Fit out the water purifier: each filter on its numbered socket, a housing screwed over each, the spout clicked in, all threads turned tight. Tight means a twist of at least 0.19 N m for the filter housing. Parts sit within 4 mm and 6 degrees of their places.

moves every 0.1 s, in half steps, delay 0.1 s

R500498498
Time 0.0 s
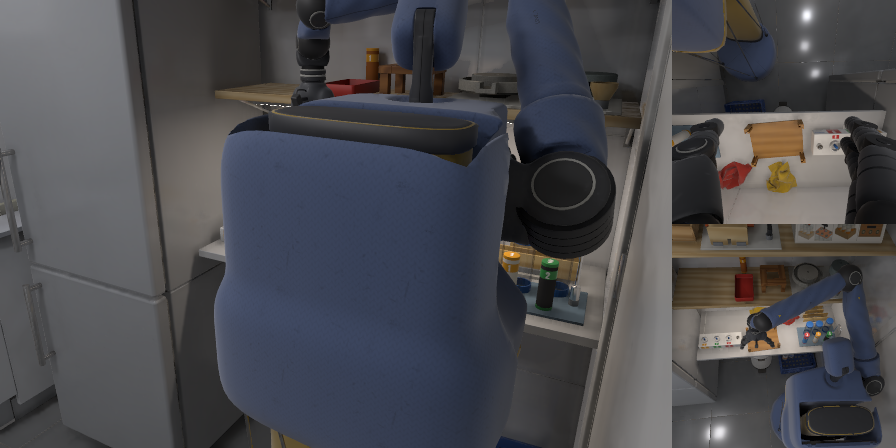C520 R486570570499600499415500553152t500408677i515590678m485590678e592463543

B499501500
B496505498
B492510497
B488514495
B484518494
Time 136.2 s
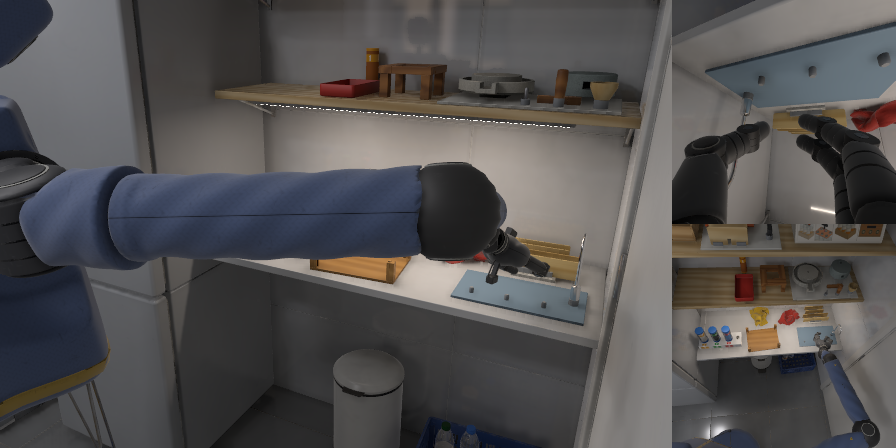C520 R622636545562557553435500576035t500470677i515528678m485528678e531548401

R589522472500508500500e506520530
R574518480e506516533
R551510487500502498500e505516526
R523504493
hold
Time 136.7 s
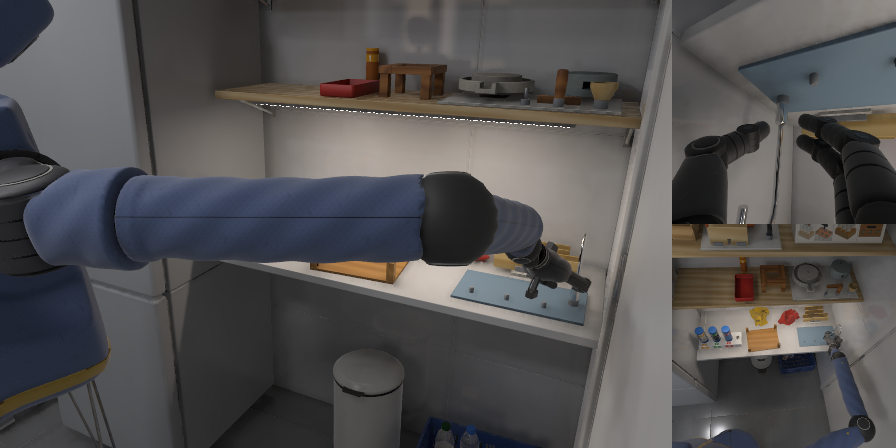C520 R639641540564557551438500578035t500470677i515528678m485528678e532551406

hold
hold
hold
hold
R498494500
hold
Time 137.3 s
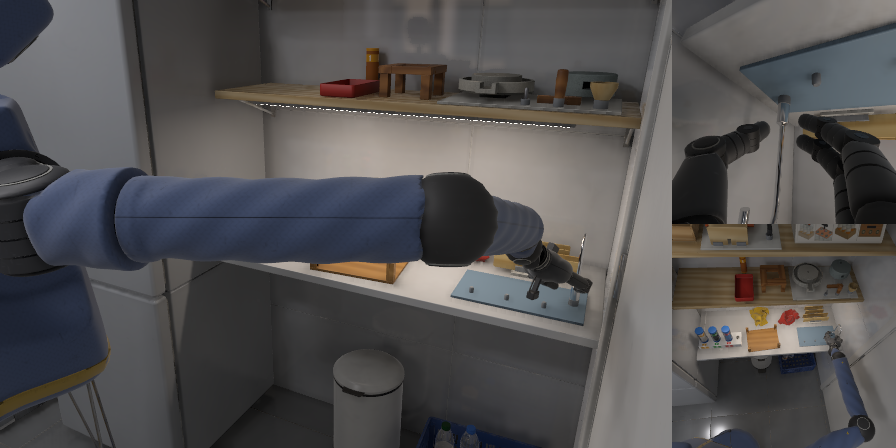C520 R639641540564557551438500578035t500470677i515528678m485528678e532551406

hold
R498496500
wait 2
R509510509
R523526519
R529532524500498500500
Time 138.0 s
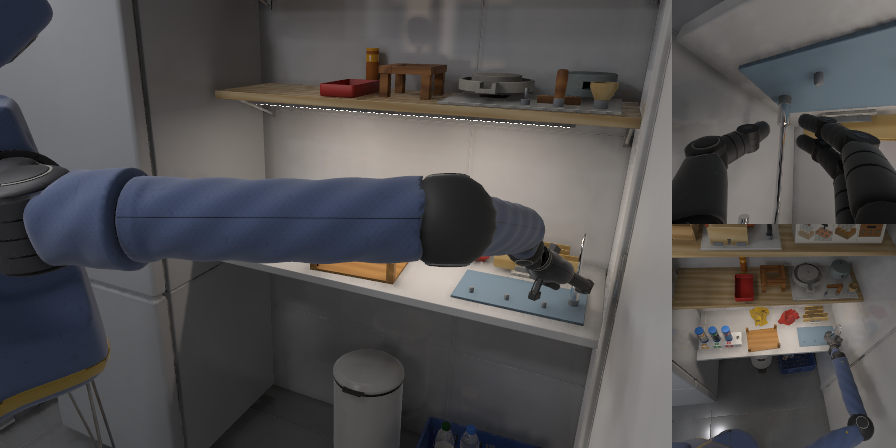C520 R642644542564558551438500578035t500470677i515528678m485528678e532554410

R529526524500498500500
R523518519500498500500
R516510514500498500500t500505500i500496500m500495500
R507504507t500513500i500488500m500488500
Rm500488500
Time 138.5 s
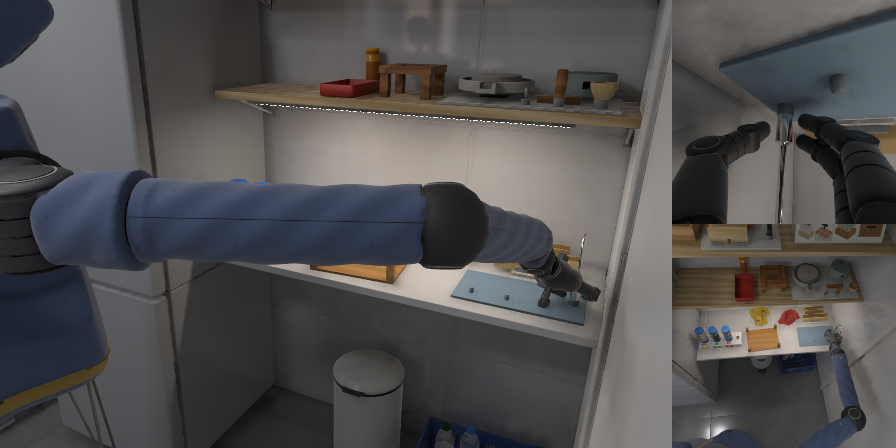C520 R648650547562558552436500577027t500475677i515524678m485524678e533558418

R498494500500502498500t500502500i500499500m500498500
Rt500511495i500492497m500492497
Rt500525487i500481491m500481491
R496496501500502500500t500537479i500471487m500471486
Rt500535479i500471486m500471486
